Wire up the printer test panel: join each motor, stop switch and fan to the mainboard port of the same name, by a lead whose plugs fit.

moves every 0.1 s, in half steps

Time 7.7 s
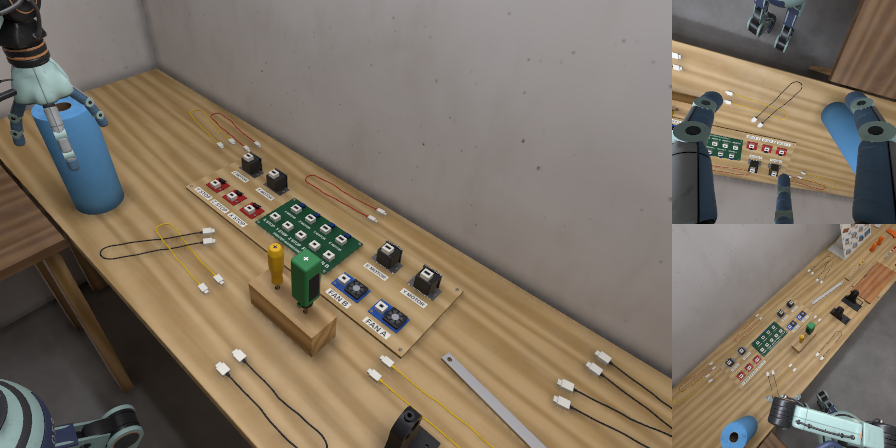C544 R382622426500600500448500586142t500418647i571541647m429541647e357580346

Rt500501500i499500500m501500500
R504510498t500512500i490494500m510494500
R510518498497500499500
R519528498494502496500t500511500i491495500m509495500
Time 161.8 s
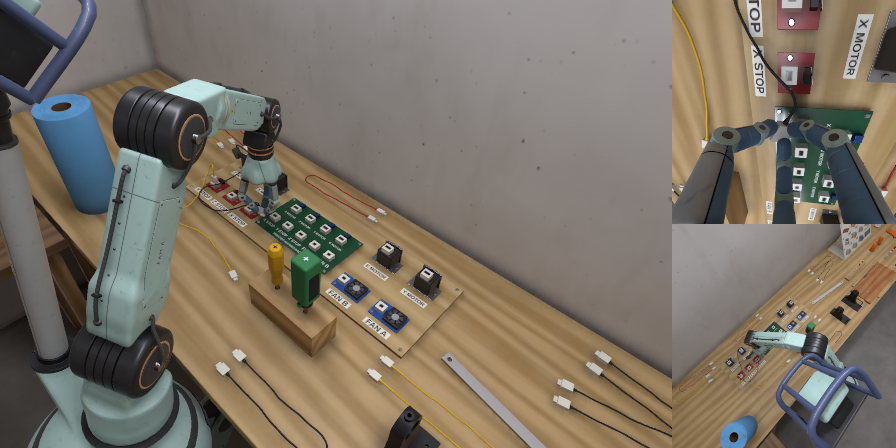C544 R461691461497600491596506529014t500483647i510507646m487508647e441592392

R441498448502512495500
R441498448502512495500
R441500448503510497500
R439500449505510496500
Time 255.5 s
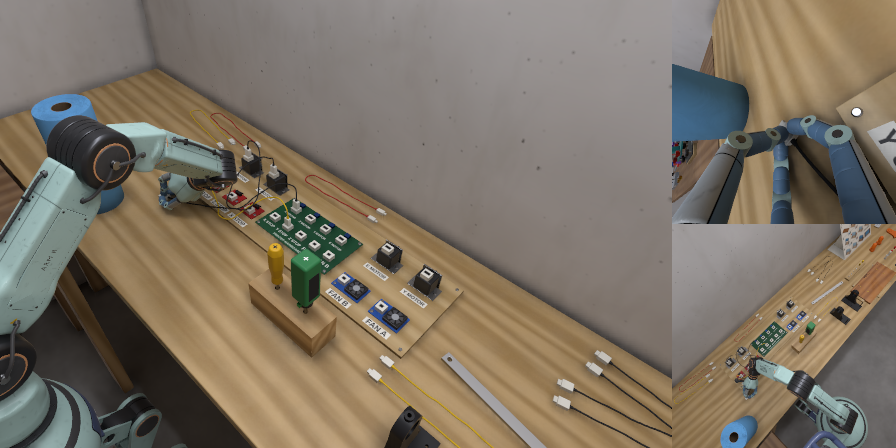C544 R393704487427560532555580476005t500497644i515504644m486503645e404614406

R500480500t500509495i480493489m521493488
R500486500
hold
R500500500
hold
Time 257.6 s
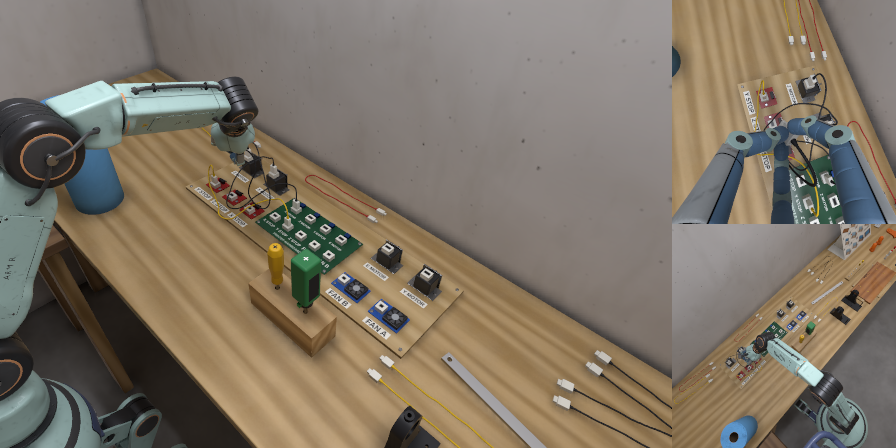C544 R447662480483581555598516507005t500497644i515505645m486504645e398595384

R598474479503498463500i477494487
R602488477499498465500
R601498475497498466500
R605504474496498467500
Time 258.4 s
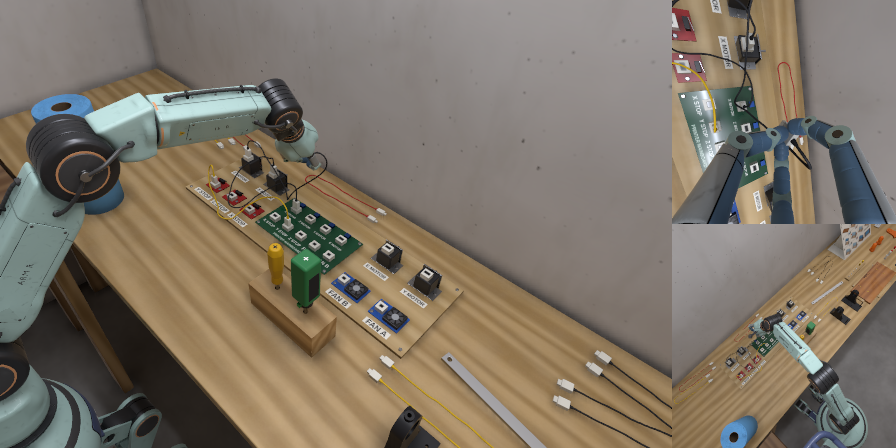C544 R493660470521583552594467514005t500497644i515505644m486504645e409601384

R604504472491496467500
R602504473491494467500i477494487m523495486
R598506474488494466500
R570522476485492472500t500504498
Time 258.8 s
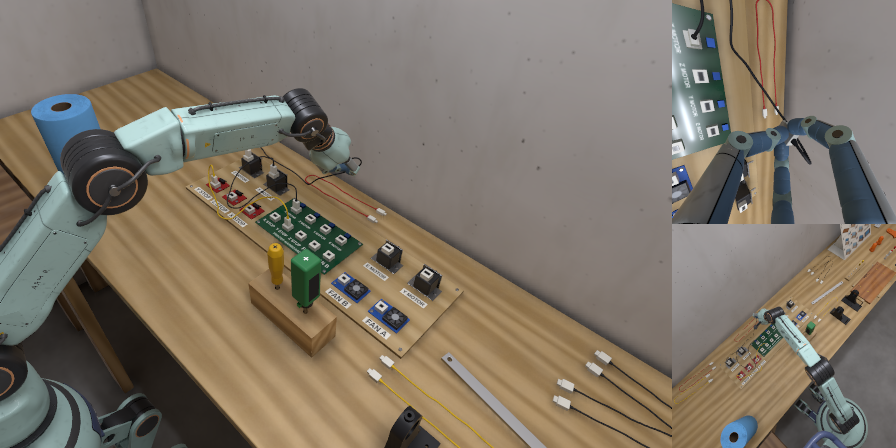C544 R515662464538580547583448522005t500497644i515505645m486504645e418608386

R531538477480488481500i477494486m524495486
R473546488477480489500
R427548499475474494500
R407548504476472496500
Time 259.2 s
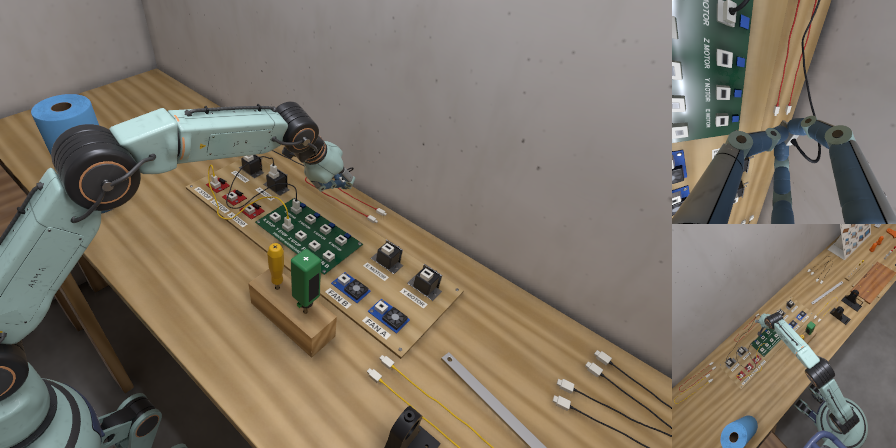C544 R507672461538584539573447543006t500497644i515505644m486504645e415607386

R409552503477472498500
R424564502477474498500
R442576503479476499500
R466570503487484500500i476495486
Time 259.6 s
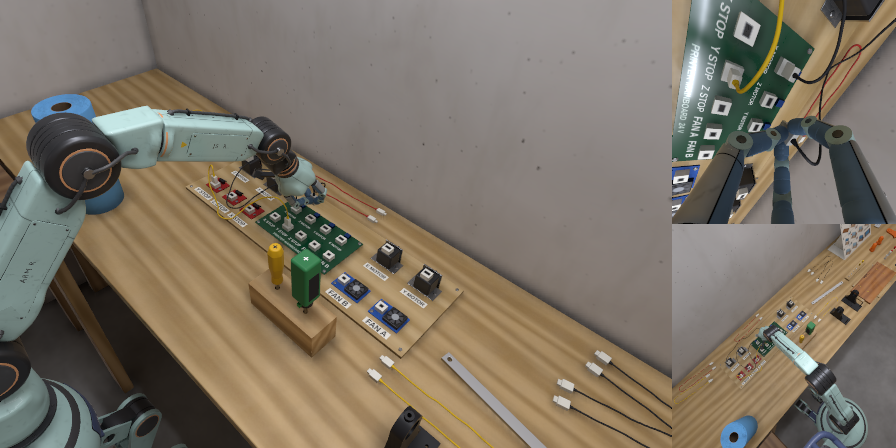C544 R492686462533589533561454564006t500497644i515505644m486504645e409602387

R487556501m524495485
R497532499
R500512500
hold
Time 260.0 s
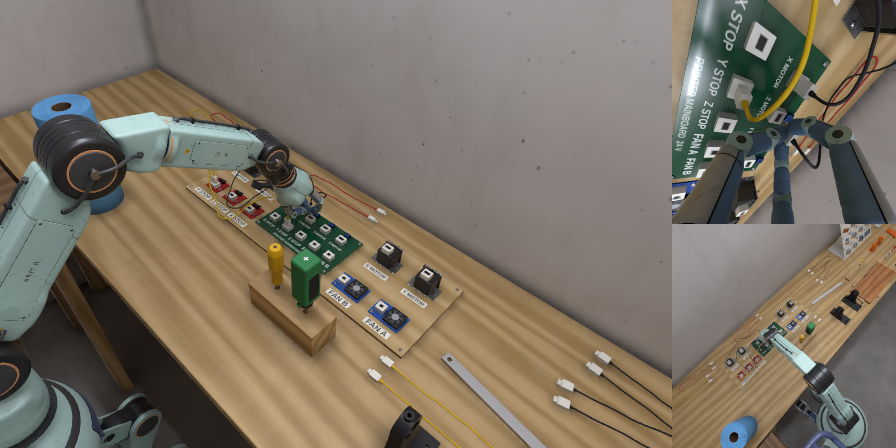C544 R491692462533589532561454565005t500497644i515505644m486504645e409604388

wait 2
R502506499
R502510499501500502500m525495485
R502514499
R502512499
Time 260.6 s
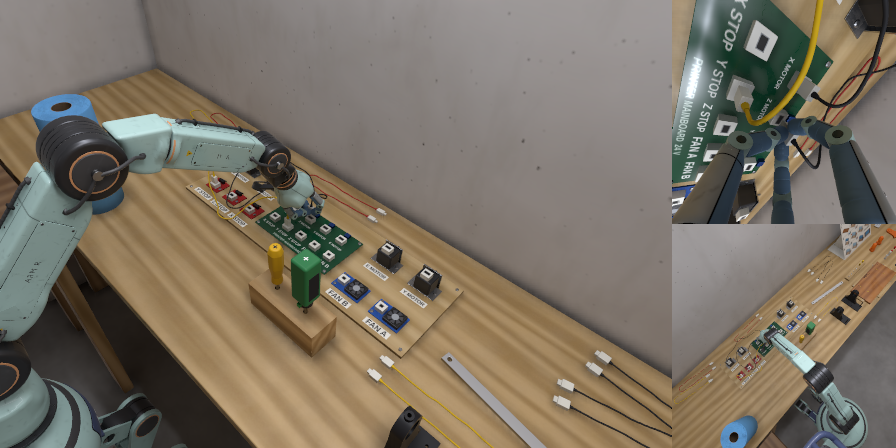C544 R491694462532589532561455565005t500497644i515505644m486504645e410604389

R500510500
R498506501
R498506501
R500506500
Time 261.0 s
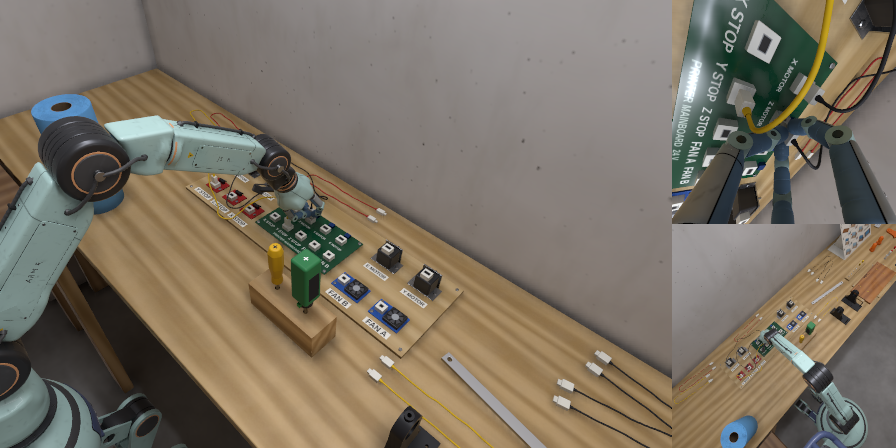C544 R491695462532589532561455565005t500497644i515505644m486504645e411605389

R500506500
R500506500
Rt500503498
Ri476494485
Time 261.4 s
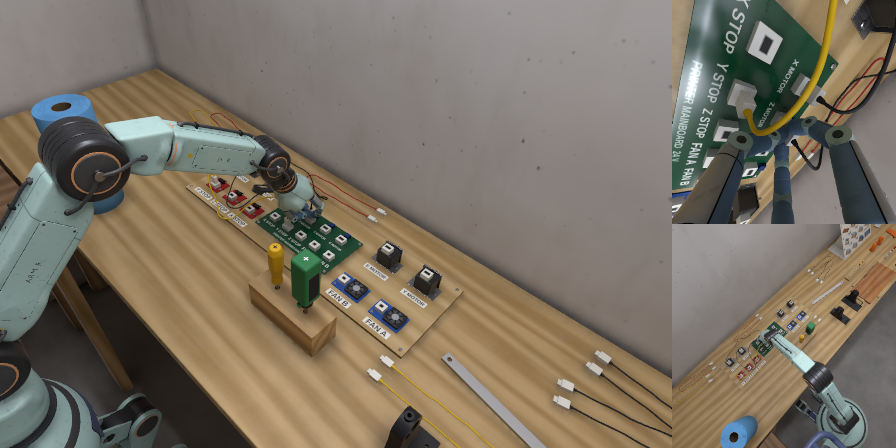C544 R491696462532589532561454565005t500497644i515505644m487504645e411605389

hold
hold
R500508500503500497500i475494485m526495484
R499512498509500491500
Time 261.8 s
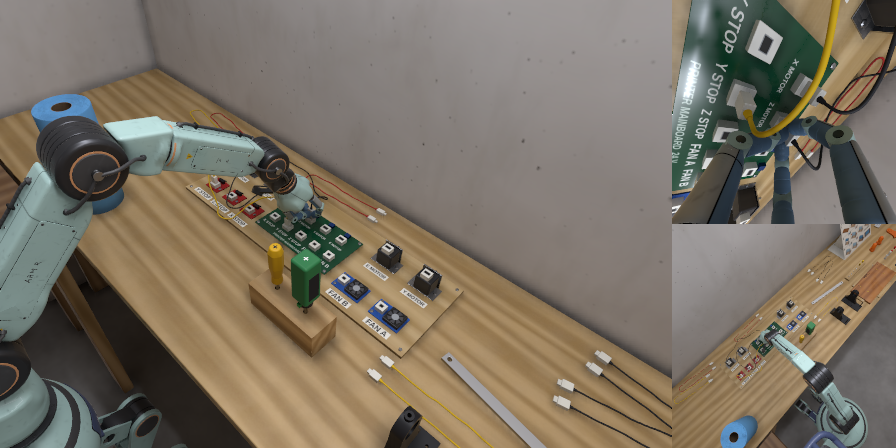C544 R491696462534588534560452564005t500497643i515505644m487505645e410605389

R500512500504500498500t500503499
R503508503490500511500m526494484
R504510505
R500514500505500496500
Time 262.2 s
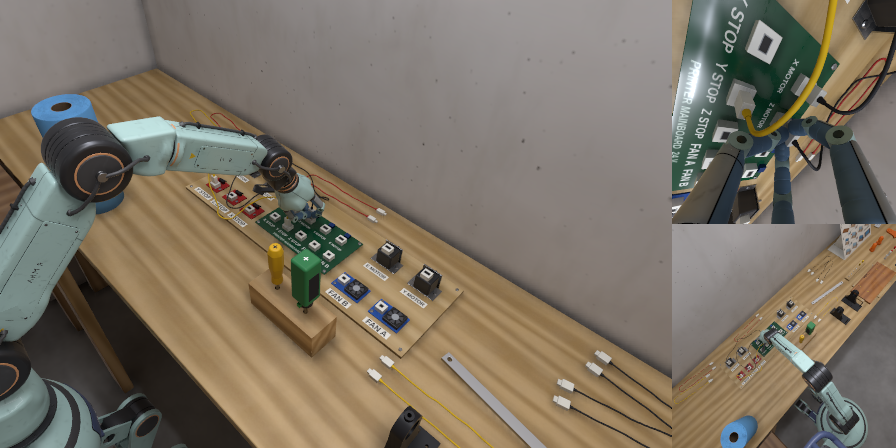C544 R491696462532589533561455565005t500498644i514506644m487505645e411606389

hold
R501510502492500506500
R505510506487500510500
R503512503498500501500
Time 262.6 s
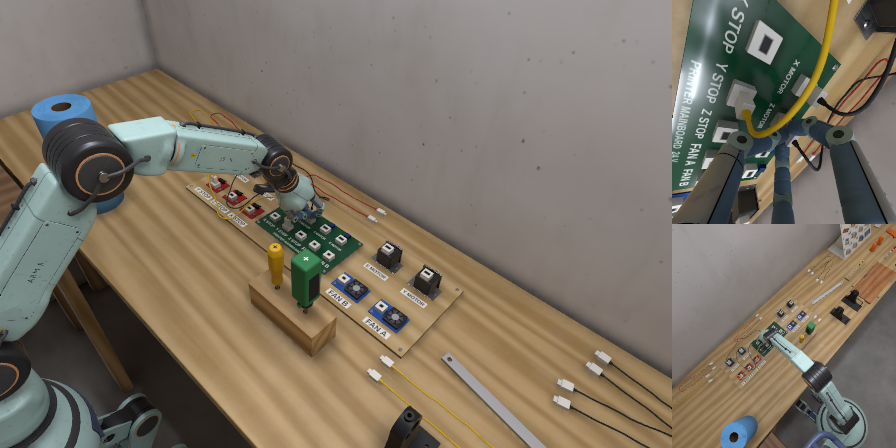C544 R491696462531590531562456565005t500498644i514506644m487505645e411606390

R499514498506500495500
hold
hold
hold
hold
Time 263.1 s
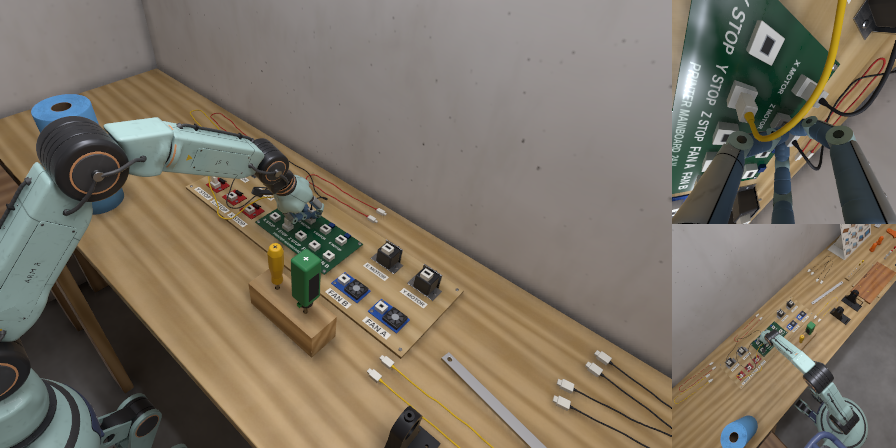C544 R491696461533588534560452564005t500498644i515506644m487505645e410605389

R503512503493500508500
R503512503489500510500
R501514502502500499500
R497516497512500488500
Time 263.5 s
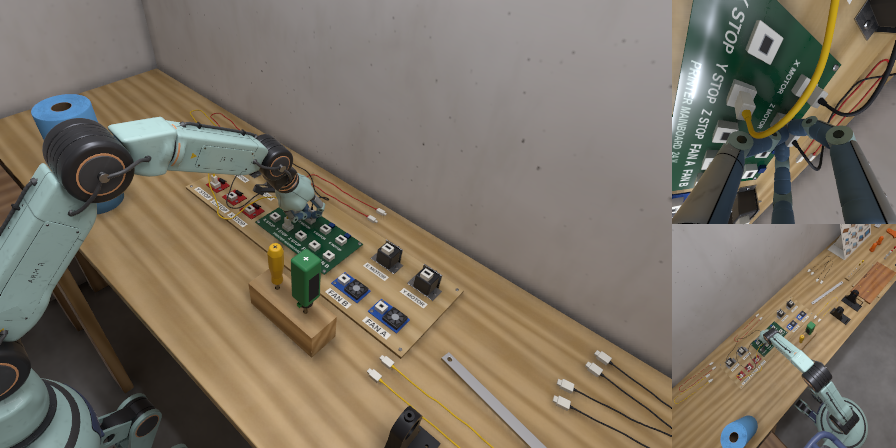C544 R491697462532589532561455565005t500498644i514506644m487505645e411606389

R499512498501500497500
R504510505488500512500
R504512505497500503500
R499514498511500490500
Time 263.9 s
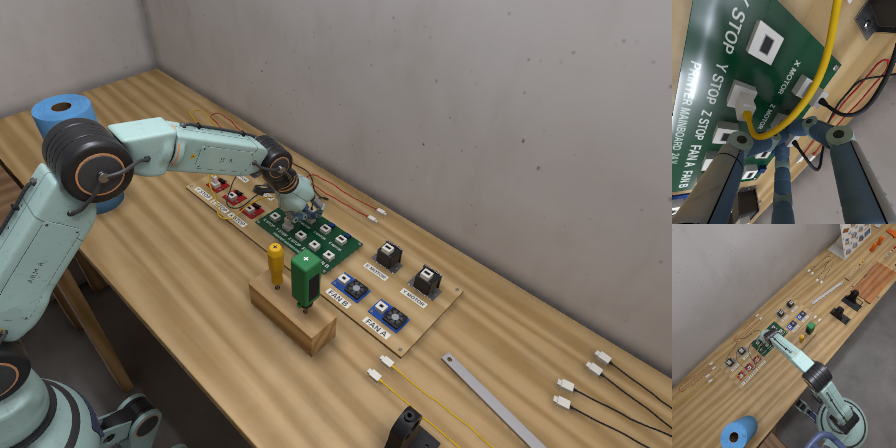C544 R491697462532589533561454565005t500498644i514506644m487505644e411605389

R500512500502500499500
R504510505486500513500
R504512505491500509500
R500514500503500497500
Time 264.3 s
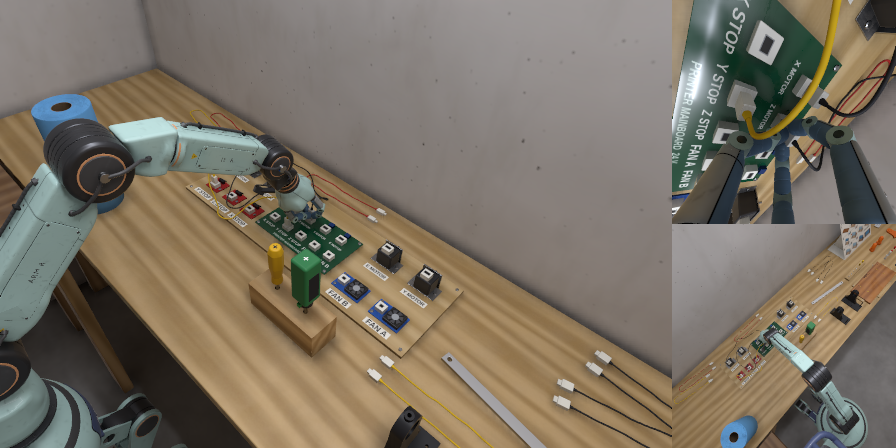C544 R491697462530590531562457566005t500498644i514506644m487505644e412606390

R499514498506500495500
hold
hold
R501512502498500501500
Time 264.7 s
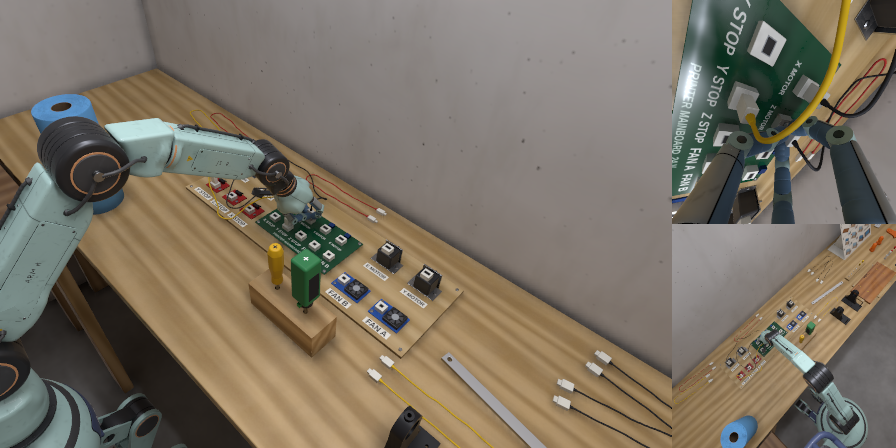C544 R491697461533588534561453564005t500498644i514506644m487505644e411605389

hold
hold
R501512502500500500500
R500514500505500496500
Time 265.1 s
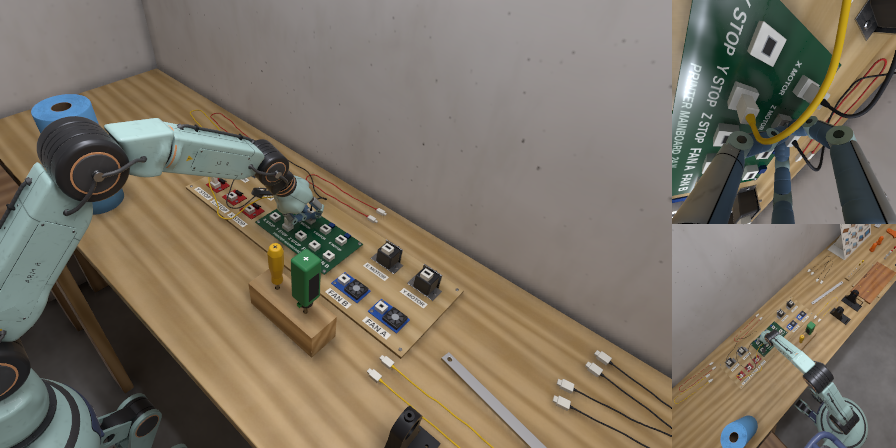C544 R491697461533588534560452564005t500498644i514506644m487505644e410605389

R499514498507500492500
R501512502497500503500
R505510506484500514500
R504512505495500504500
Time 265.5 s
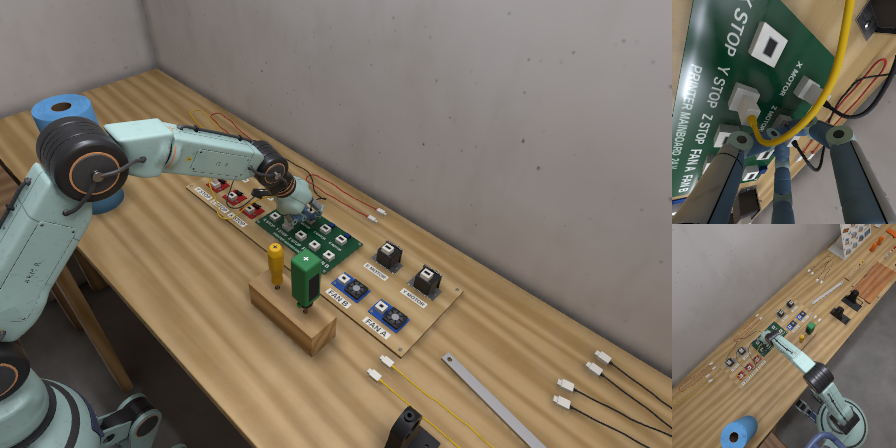C544 R491697461532589533561454565005t500498644i514506644m487505644e411605389

R499514498511500490500m526493484
R500512500502500499500
R504510505486500513500
R505512506491500509500
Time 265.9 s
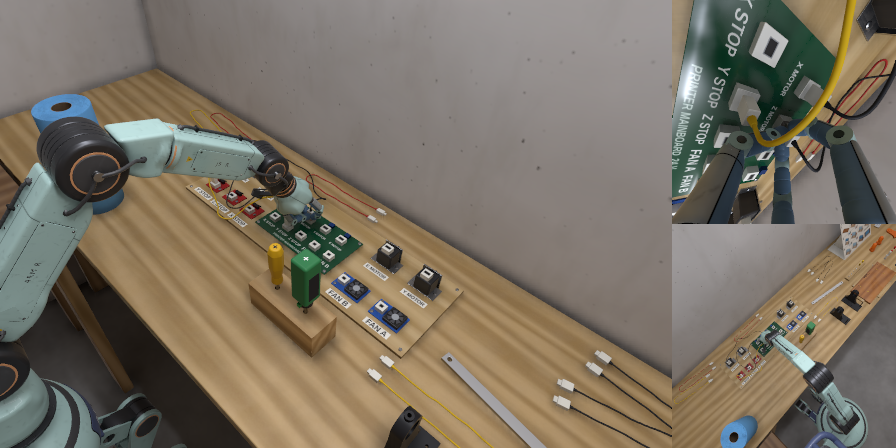C544 R491697461532589533561454565005t500498644i514506644m487505644e411606389

R500514500503500497500
R500514500506500495500
hold
hold
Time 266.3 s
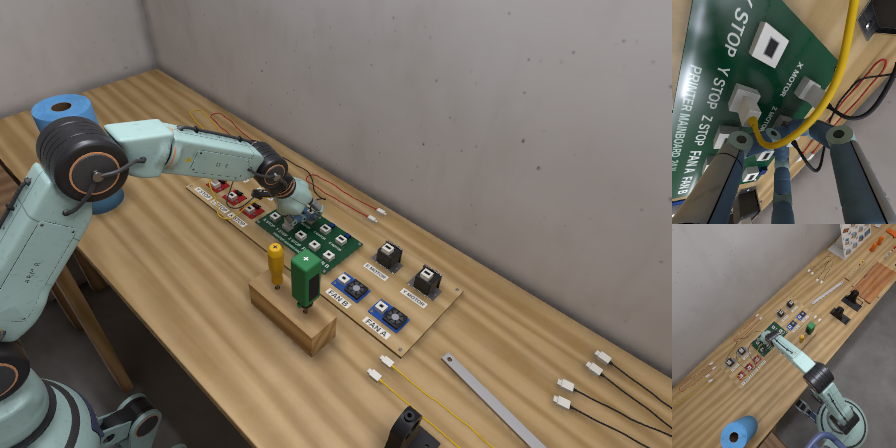C544 R491698461534587535560451564005t500497644i514505644m487505644e410605389

R503512503495500504500
R504512505492500506500
R503514503496500502500
R501512502503500497500
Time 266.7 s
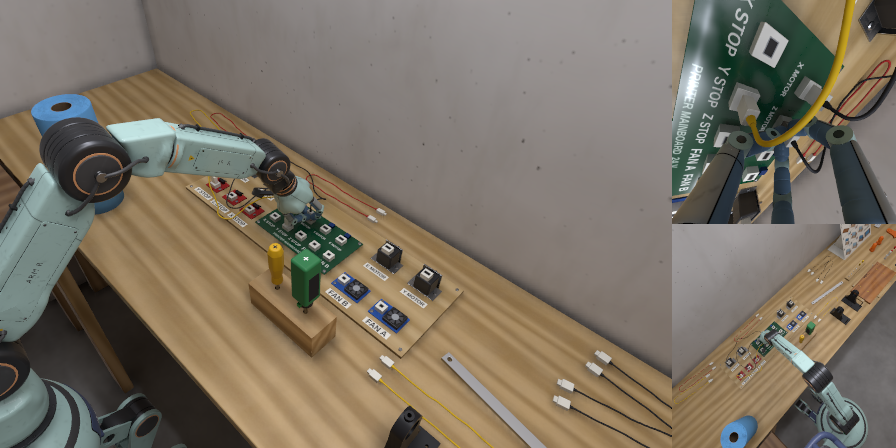C544 R491698461532589533561454565005t500497644i514505644m487505644e411605389

R501508502
R503502501
R503498501
R503496501
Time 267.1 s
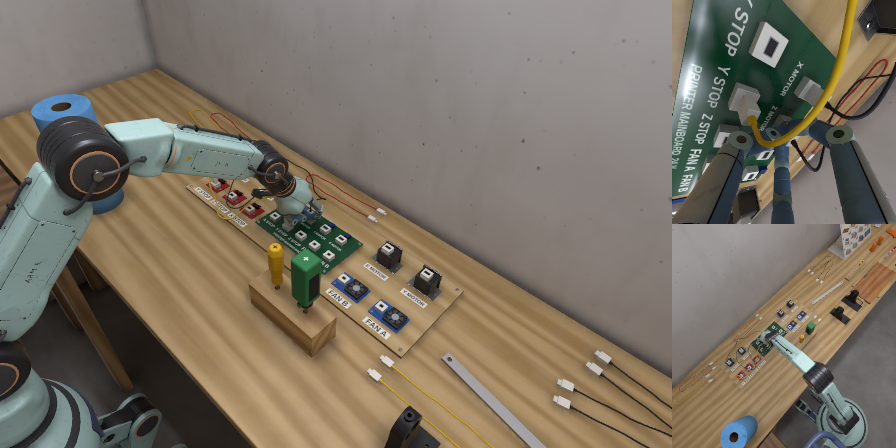C544 R491697461533588534560452564006t500497644i515505644m487504644e410605389

hold
hold
R501498502502500499500t500503498i481495489m520495488
Rt500501499i493498497m507498497
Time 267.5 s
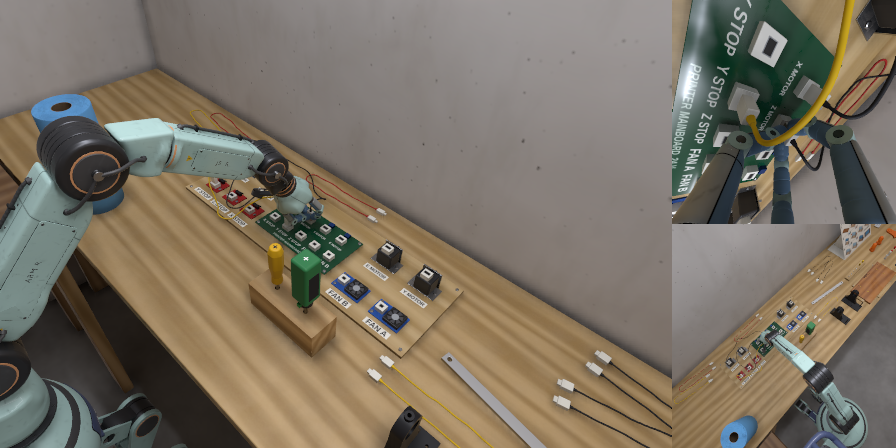C544 R491697461533588534560452564006t500496645i515505644m486504644e410605389

Rt500499500i501501500m499501500
Rt500497500i503502500m498502500
Rt500495500i504503500m496503500
Rt500483501i508508501m492508501
Rt500483501i507508502m492509501
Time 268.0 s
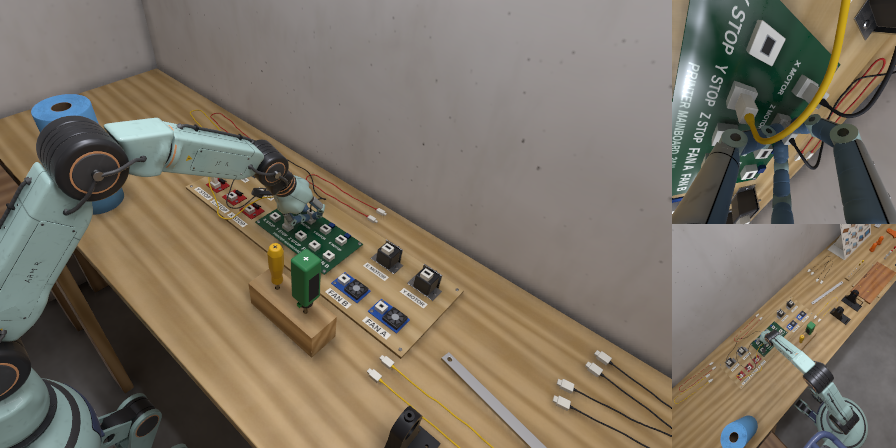C544 R491697462534588535560452564018t500489645i519507644m482507645e410604389

Rt500488501i503505502m497505501
Rt500496501i497500501m502501501
R499502498
hold
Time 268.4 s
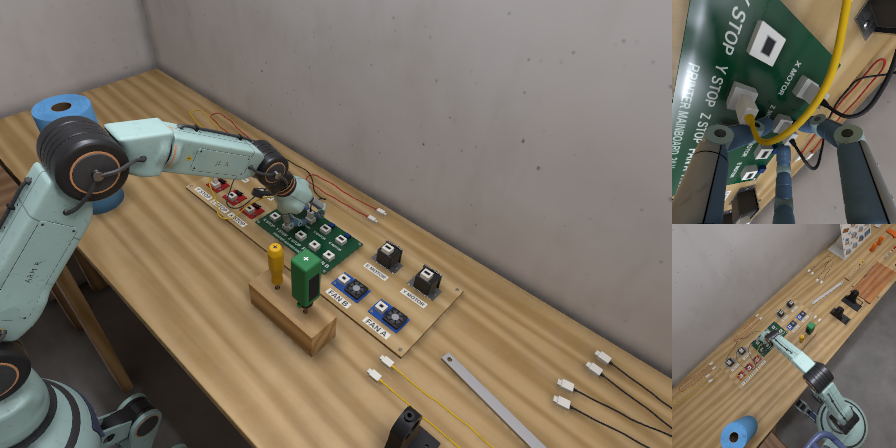C544 R491697461534588534560452564031t500477646i521512646m479512646e410604389

hold
R499498498
R490482489i500500501
R483458483
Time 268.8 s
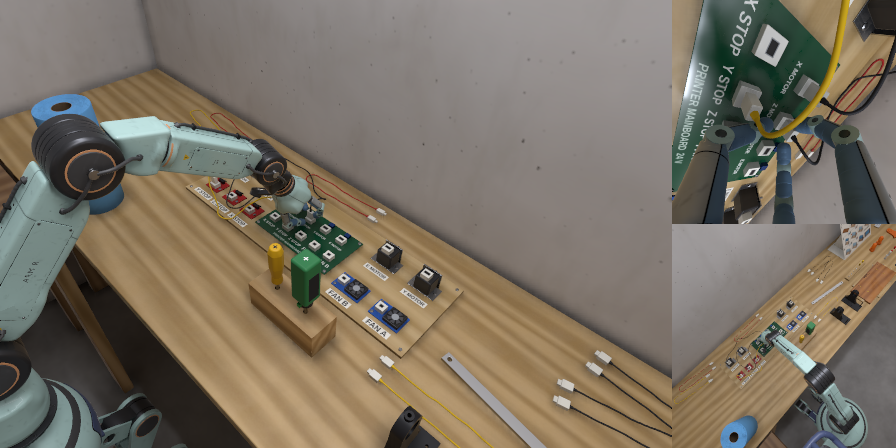C544 R490694460534588535560452564029t500478647i520511646m481511646e409603388

R488430488
R497418499
R510432511
R517454517
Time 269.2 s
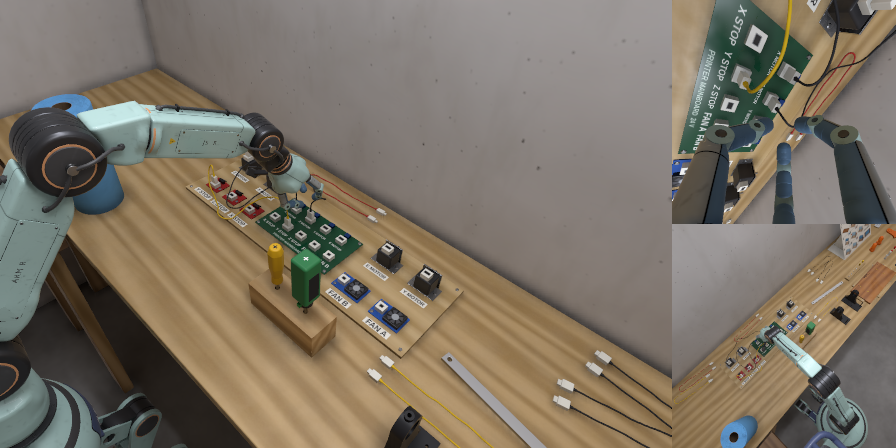C544 R490679460534588534560452564029t500478647i520511647m481511646e405599384

R512478512
hold
hold
hold
B501500500
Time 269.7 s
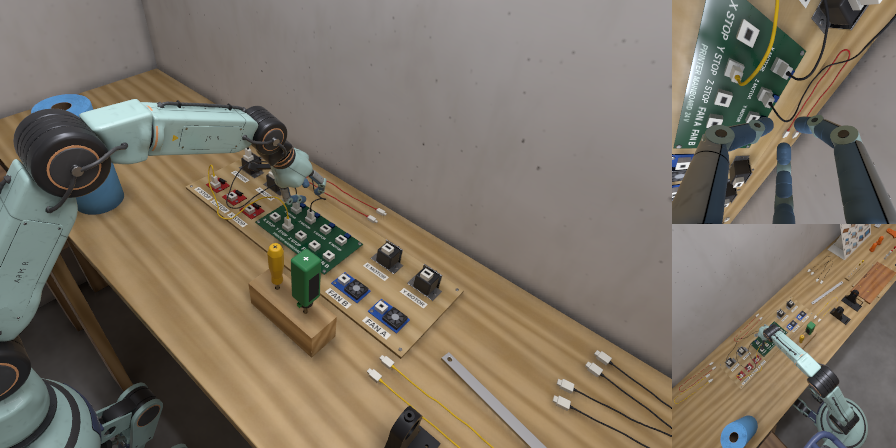C544 R491678461534588534560452564029t500478647i520511647m481511646e406600385

B508503500
B520509500
B533515500
B544520501
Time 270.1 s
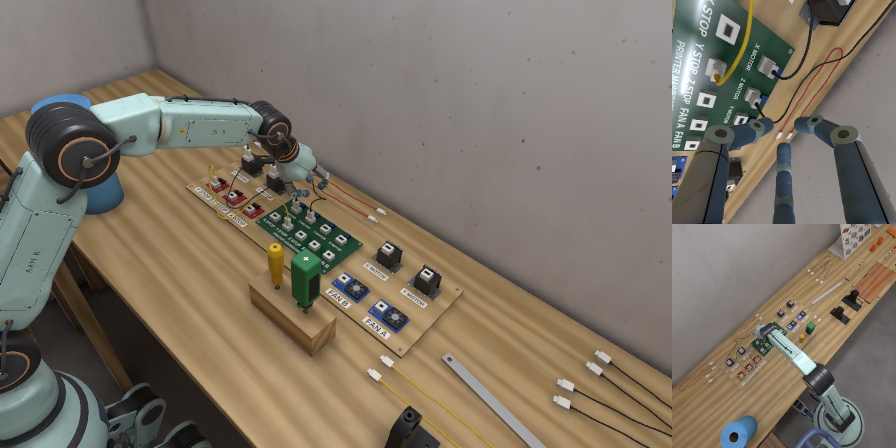C544 R494677469534588535560452564029t500478647i520511647m481511646e409600393

B551523501
B553523501
R501500502 B551522500
B544519500
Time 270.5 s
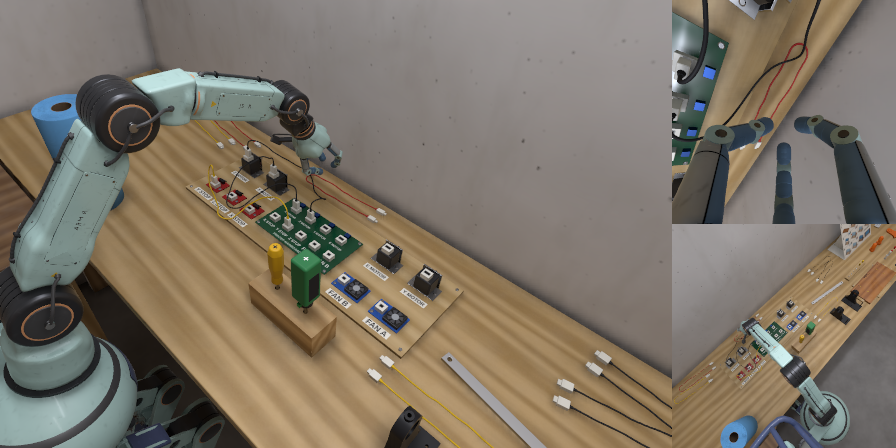C544 R502678493534588534560452564029t500478647i520511647m481511646e417600416

B533515500
B519509501
hold
hold
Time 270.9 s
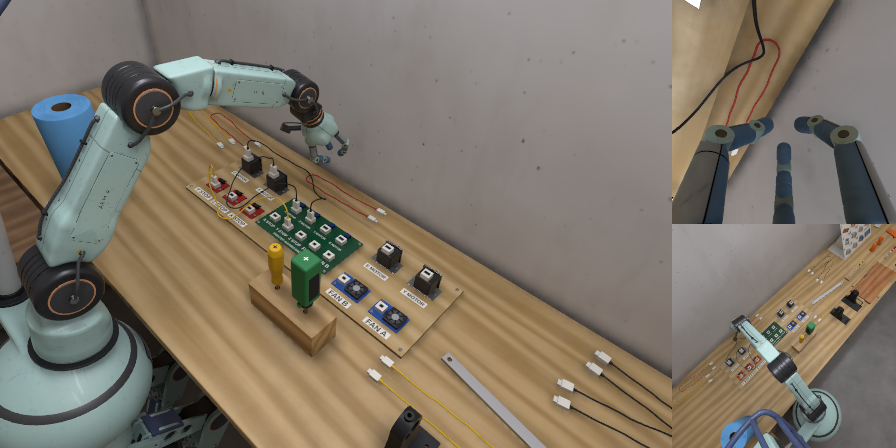C544 R506678504533588534560452564029t500478647i520511647m481511646e421600426

hold
hold
hold
hold
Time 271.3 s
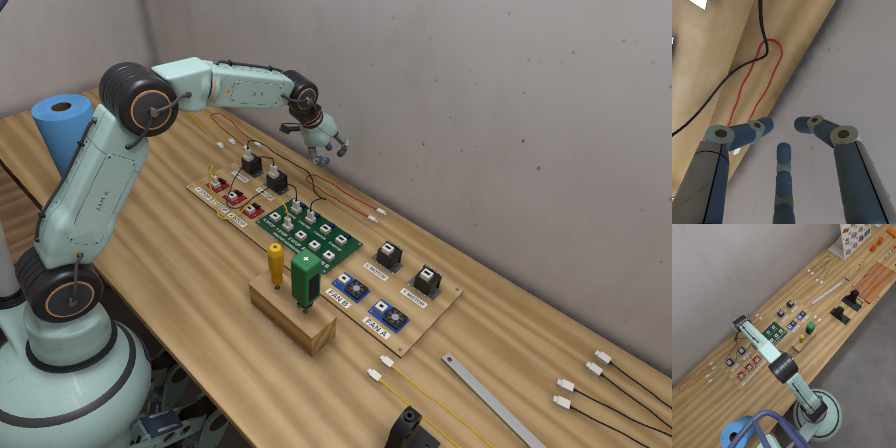C544 R505678502533588535560452564029t500478647i520511647m481511646e421600426

hold
R481492511501500502500t500499500i500501500m499501500
R459482526500500504500
R434472539500502509500
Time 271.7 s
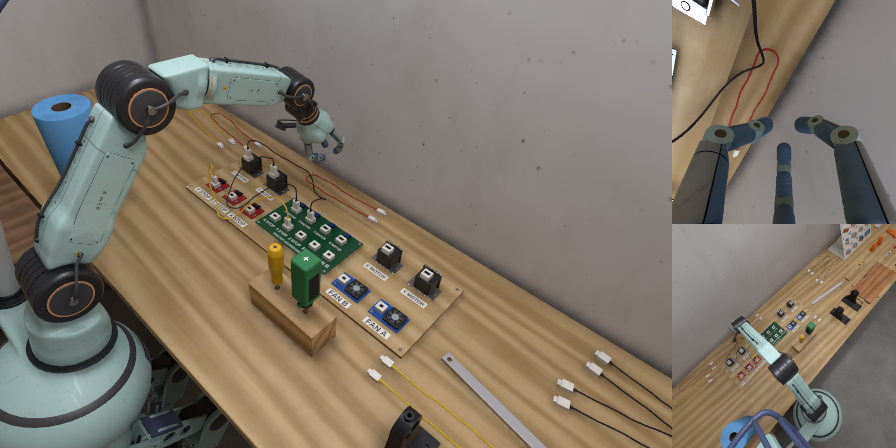C544 R501676505532588535560453564030t500477647i520511647m480512646e419599426

R420470546500504513500
R413476551499504516500
R410482553498502519500
R411490555497502517500
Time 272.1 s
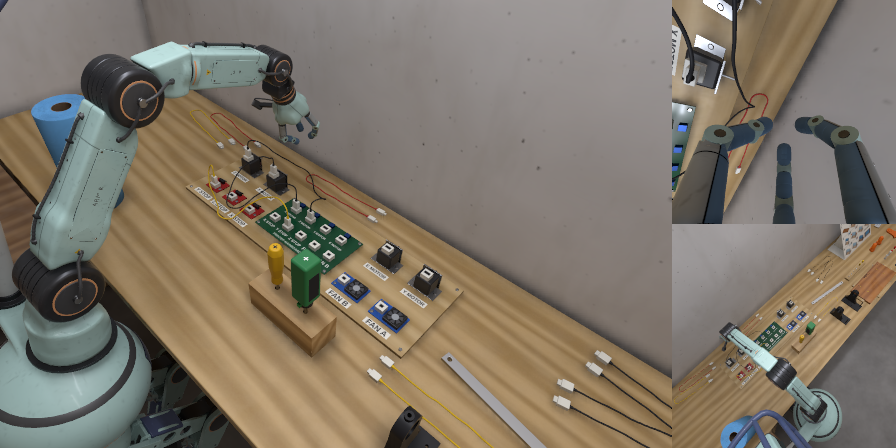C544 R483670515523591533567460563030t500477647i520512647m480512646e414597428

R409496555495502518500
R409500555494502516500
R411500555493502514500
R411500555493502514500
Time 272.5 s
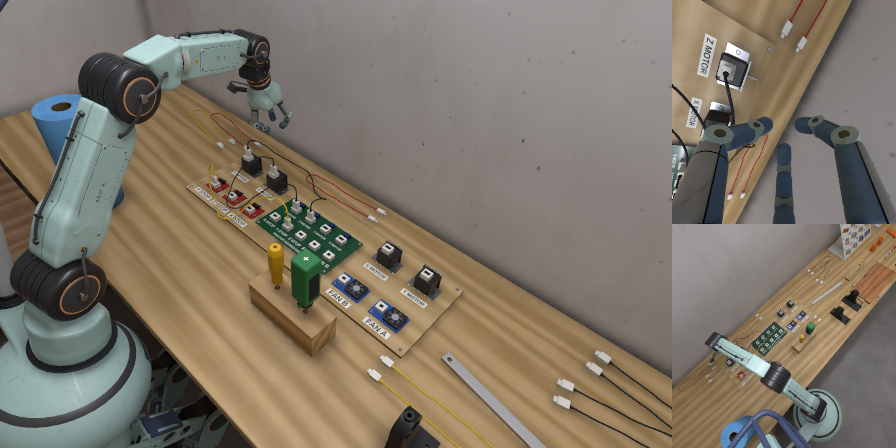C544 R462670527514595528572471563030t500477647i520512647m480512646e410600435

R411502555493502514500
R410506553491504513500
R412510552490504511500
R413524554489506510500
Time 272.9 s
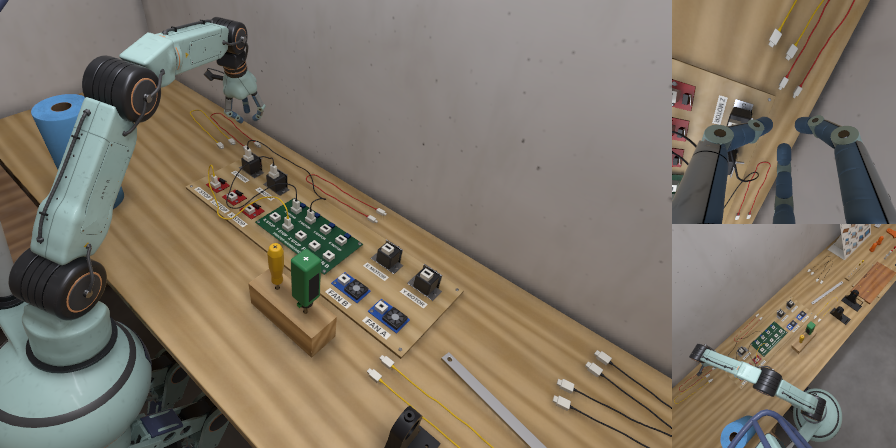C544 R443671538506598521576482563030t500477647i520512647m480512646e406605444

R420542550486508509500
R427558547485510509500
R435570541484510508500
R443582535482512504500
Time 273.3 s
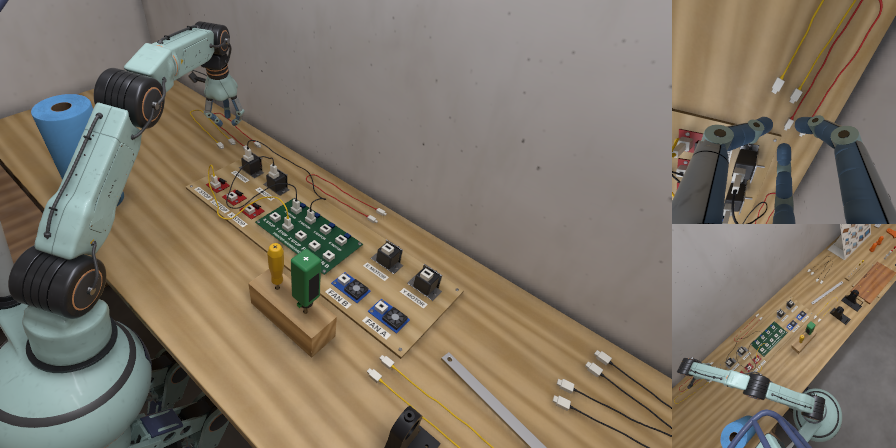C544 R426683548501600510581493558030t500477647i520512647m480512646e402618458

R456586529482514504500
R475574518488510503500
R490554507
R498528501500502500500
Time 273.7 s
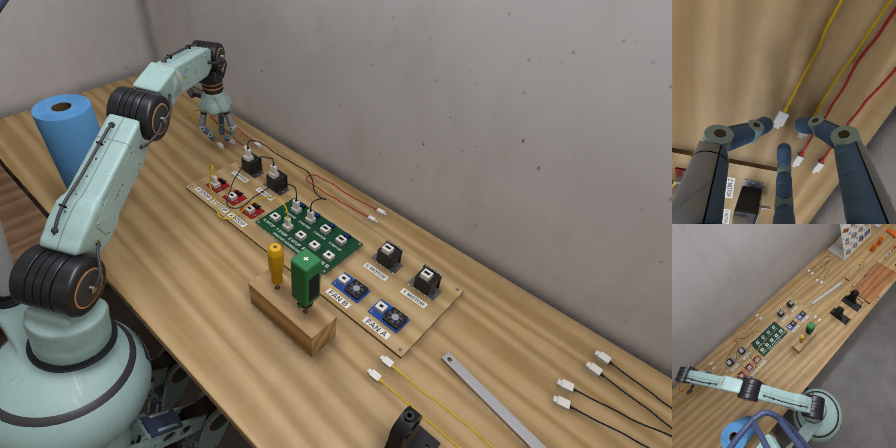C544 R420698552500600500585500553030t500477647i520512647m480512646e400631467

hold
R500504500
hold
hold
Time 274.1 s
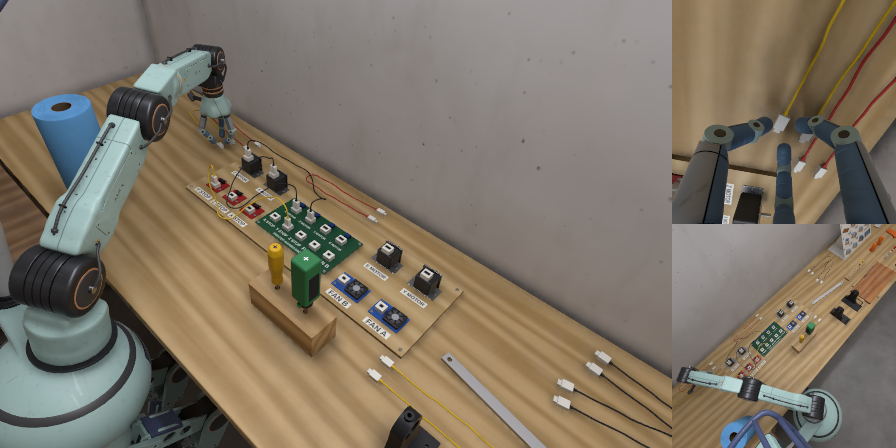C544 R420700552500600500585500552030t500477647i520512647m480512646e400631467

hold
R500502500500498500500
R500506500500496500500
R500510500500494500500
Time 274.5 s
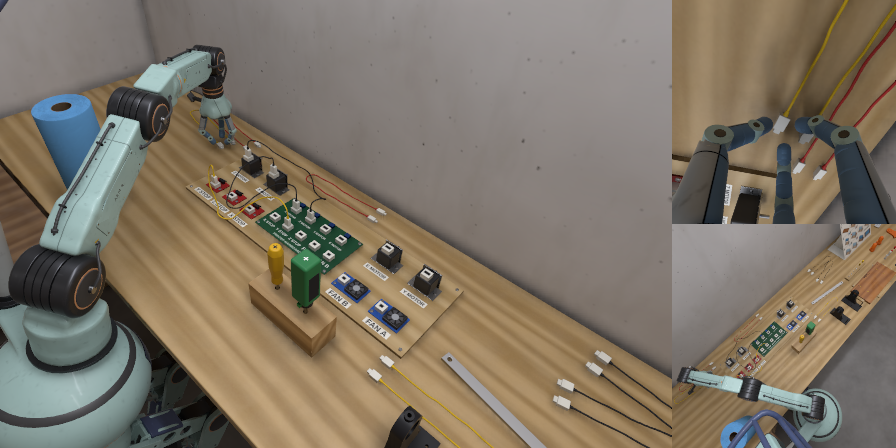C544 R419701552500600500584500554030t500477647i520512647m480512646e400631467

R500512500500494500500
R500512500500494500500
R500512500498494501500
R500512500498494501500
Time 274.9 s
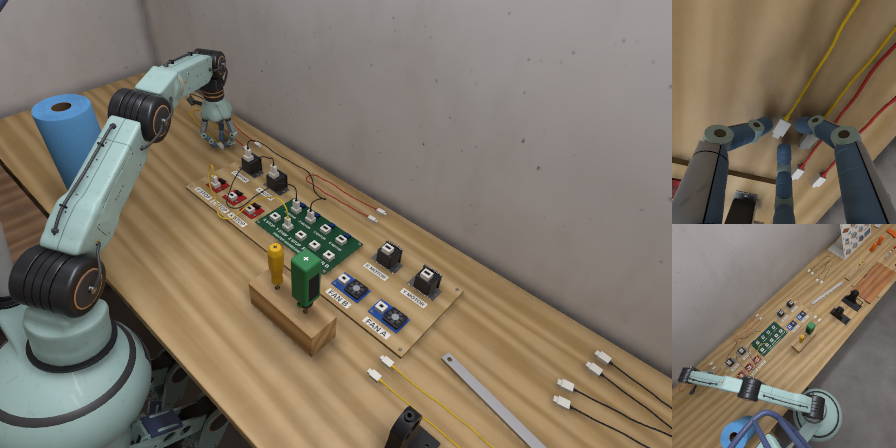C544 R419704552500600499582501558030t500477647i520512647m480512646e401632467

R500510500500494500500
R500508500
R500508500
R500508500
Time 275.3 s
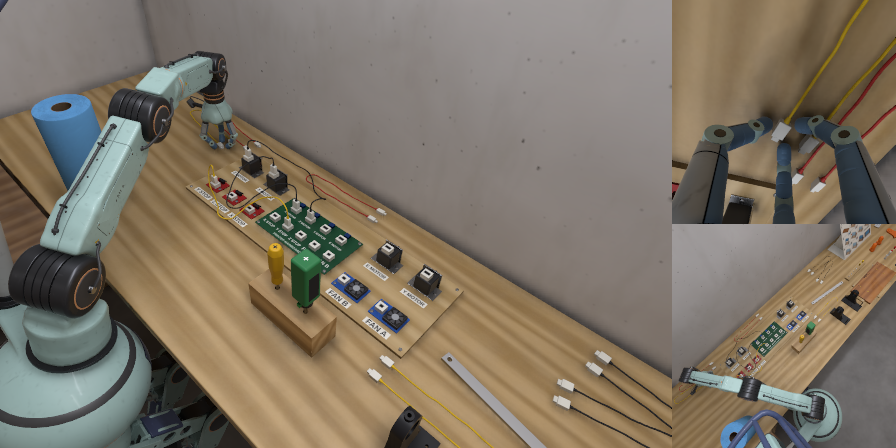C544 R420705552500600500580500560030t500477646i519512647m480512646e401632467

R500500500i501500500
hold
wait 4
Rt500505500i496497500m504498500
hold
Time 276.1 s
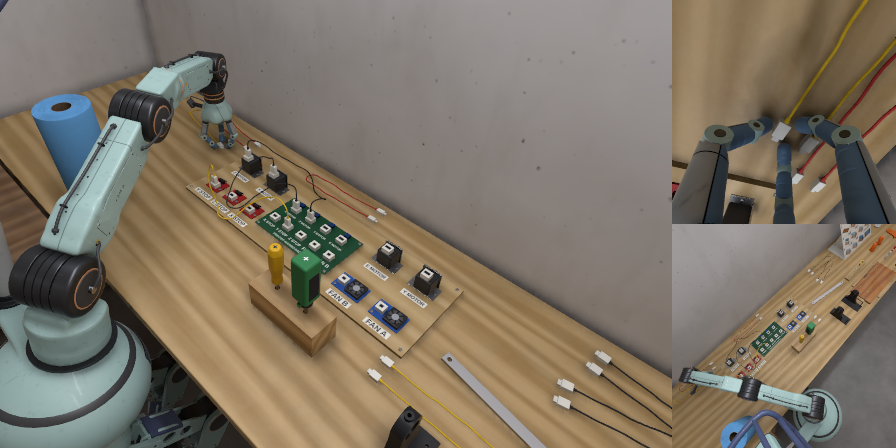C544 R420705552500600500580500560029t500477647i520511647m480512646e401633467

Rt500505500
Rt500505500i496498500m504497500
Rt500505500i496498500
Rt500499500i499500500m504498500
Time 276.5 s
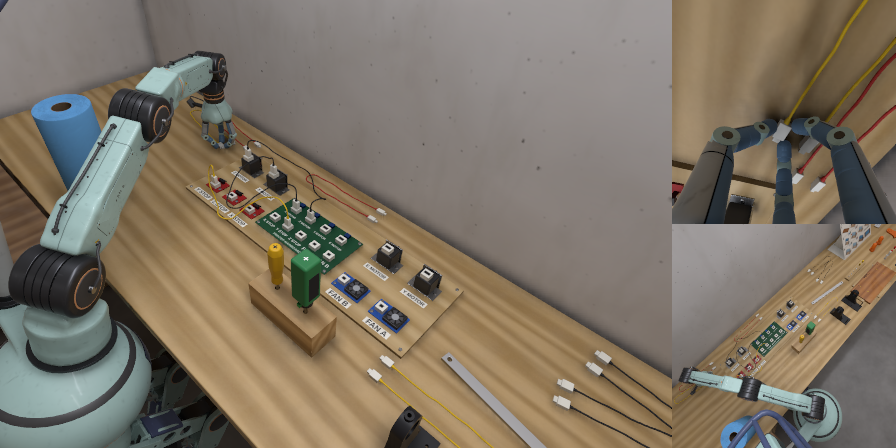C544 R419705552500600500580500560020t500483647i516509647m484509647e401632467

R500500500t500502499i497498499m502499499
Rt500506497i493495496m506496497
Rt500511496i488493494m509494495
Rt500511495i487492493m511493494
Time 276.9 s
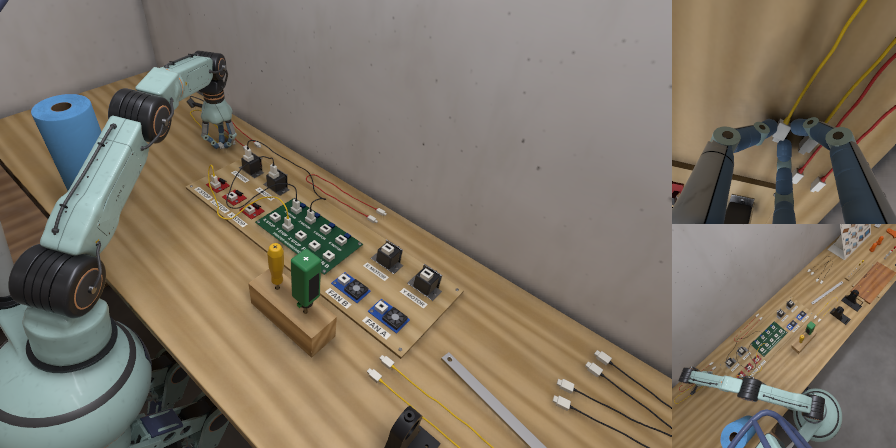C544 R419705552500600500580500560017t500483647i514509646m486509646e401633467

Ri490493494m509493494
Rt500508496i498495498m504494497
Rt500507497i500495499
Rt500509496
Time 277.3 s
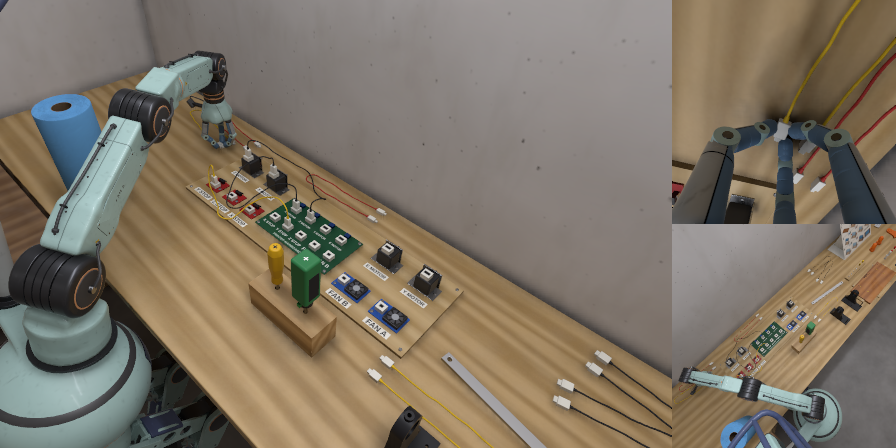C544 R419705552500600500580500560014t500483647i511508645m488509645e401633467

Rm503493498
hold
hold
hold
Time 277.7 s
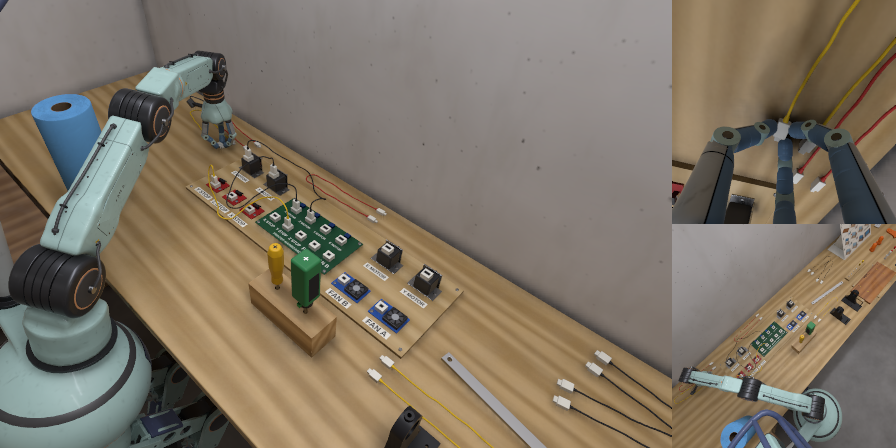C544 R419705552500600500580500560014t500483647i511508645m488509646e401633467

R500476496t500510495i500494499m502493497
R500448491
R501424478
R500412462500502500500
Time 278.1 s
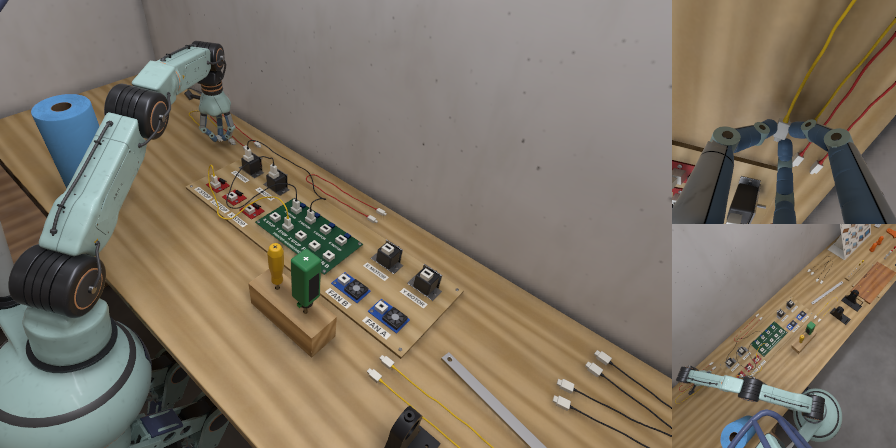C544 R420695550500600500580500560014t500483647i511508645m488509645e400627465

R500406452
R500406447500502500500t500509496i501494499m501492498
R501414440t500510495i500493498m503491497
R501422431498502501500t500510496i501494499m502492498
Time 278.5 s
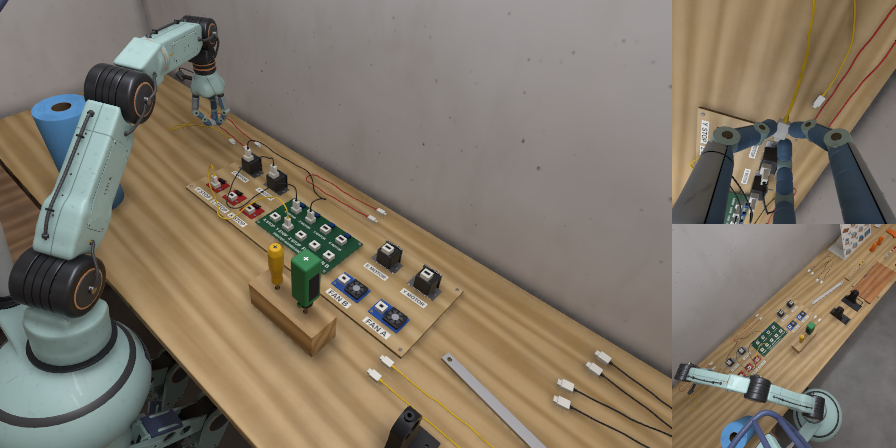C544 R420675538500600501581500558014t500483647i511508645m487508645e400611453

R502440418498504501500t500510496
R501458407t500511495i500493498m503492497
R501480398t500513494i498492498m504491496
R502494395497502499500m505491496
